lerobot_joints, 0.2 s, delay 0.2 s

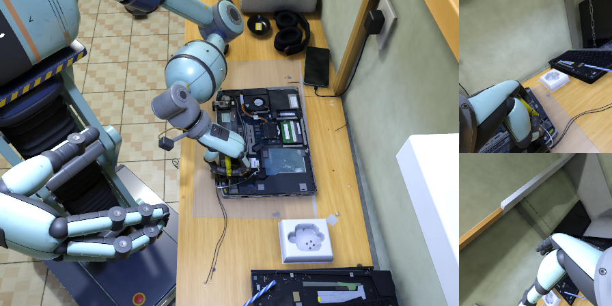R joints 63 36 -30 127 -118 72 -74, 504 -36 493, 7 94 -32, 99 -10 -8, 96, tips 15 -12 123, 21 106 124, 4 106 125, -13 107 122. L joints 23 48 -54 137 1 -101 98, 427 219 75, 20 -8 -98, -81 -58 -11, 1, tips 18 -34 106, 19 -56 108, 7 -45 63, -10 -43 56. Torso joints 488. Camera 707 -103 814, -36 41 -84, 74 67 1
{"right_j1.pos": 63.0, "right_j2.pos": 36.1, "right_j3.pos": -29.7, "right_j4.pos": 126.5, "right_j5.pos": -118.1, "right_j6.pos": 71.7, "right_j7.pos": -74.0, "right_grip.pos": 100, "right_thumb_x.pos": 14.9, "right_thumb_y.pos": -12.0, "right_thumb_z.pos": 123.1, "right_index_x.pos": 21.1, "right_index_y.pos": 105.6, "right_index_z.pos": 124.2, "right_middle_x.pos": 3.9, "right_middle_y.pos": 106.3, "right_middle_z.pos": 125.3, "right_ring_x.pos": -12.5, "right_ring_y.pos": 106.7, "right_ring_z.pos": 121.6, "left_j1.pos": 22.8, "left_j2.pos": 48.4, "left_j3.pos": -54.3, "left_j4.pos": 136.8, "left_j5.pos": 1.0, "left_j6.pos": -101.2, "left_j7.pos": 98.2, "left_grip.pos": 1, "left_thumb_x.pos": 17.8, "left_thumb_y.pos": -34.3, "left_thumb_z.pos": 106.0, "left_index_x.pos": 18.8, "left_index_y.pos": -55.8, "left_index_z.pos": 107.7, "left_middle_x.pos": 6.6, "left_middle_y.pos": -44.8, "left_middle_z.pos": 63.1, "left_ring_x.pos": -9.9, "left_ring_y.pos": -43.0, "left_ring_z.pos": 55.7, "t1.pos": 487.7}

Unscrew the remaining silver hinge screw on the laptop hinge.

{"right_j1.pos": 63.0, "right_j2.pos": 36.1, "right_j3.pos": -29.7, "right_j4.pos": 126.5, "right_j5.pos": -118.1, "right_j6.pos": 71.7, "right_j7.pos": -74.0, "right_grip.pos": 100, "right_thumb_x.pos": 14.9, "right_thumb_y.pos": -12.0, "right_thumb_z.pos": 123.1, "right_index_x.pos": 21.1, "right_index_y.pos": 105.6, "right_index_z.pos": 124.3, "right_middle_x.pos": 3.9, "right_middle_y.pos": 106.3, "right_middle_z.pos": 125.3, "right_ring_x.pos": -12.6, "right_ring_y.pos": 106.7, "right_ring_z.pos": 121.6, "left_j1.pos": 22.6, "left_j2.pos": 48.5, "left_j3.pos": -54.6, "left_j4.pos": 136.9, "left_j5.pos": 0.3, "left_j6.pos": -101.0, "left_j7.pos": 98.3, "left_grip.pos": 4, "left_thumb_x.pos": 17.7, "left_thumb_y.pos": -31.3, "left_thumb_z.pos": 106.0, "left_index_x.pos": 18.9, "left_index_y.pos": -58.5, "left_index_z.pos": 107.7, "left_middle_x.pos": 6.7, "left_middle_y.pos": -44.8, "left_middle_z.pos": 63.0, "left_ring_x.pos": -9.8, "left_ring_y.pos": -42.6, "left_ring_z.pos": 55.9, "t1.pos": 487.7}
